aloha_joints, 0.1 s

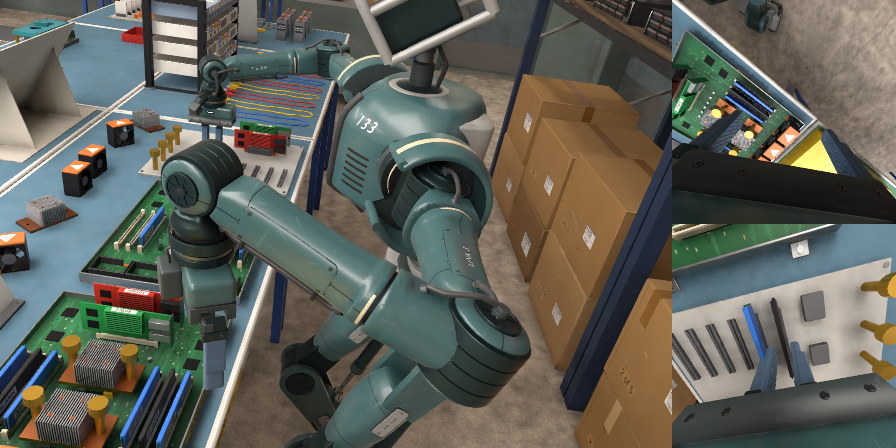R joints 77 84 -84 95 -92 83 -67, 397 -497 59, 0 1 -100, 98 -21 0, 20. L joints 103 85 -82 113 -80 109 -134, 351 408 219, 0 0 -100, -26 97 0, 110. Torso joints 367. Base. Camera 312 913 679, -16 -85 -50, -99 12 12
[1.793, 1.476, -1.428, 1.980, -1.397, 1.894, -2.346, 1.00, 1.339, 1.464, -1.464, 1.655, -1.600, 1.450, -1.171, 0.18, 0.367, 0.000, 0.000, 0.000]

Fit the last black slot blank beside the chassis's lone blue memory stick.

[1.793, 1.476, -1.429, 1.980, -1.397, 1.894, -2.345, 1.00, 1.331, 1.464, -1.468, 1.653, -1.601, 1.436, -1.162, 0.18, 0.367, 0.000, 0.000, 0.000]
